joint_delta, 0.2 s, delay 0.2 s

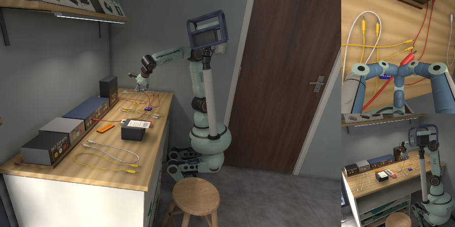R joints -34 -5 99 -40 75 155, 447 94 151, 32 -40 -86, -41 -87 26, 0, tips 0 -7 134, 7 3 130, -5 5 134. Torso joints 18. Base. Camera 157 1449 569, 4 -92 -39, -99 -7 7

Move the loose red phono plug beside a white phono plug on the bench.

R385544444477516470505t500515487i487494490m521486480 B500500500
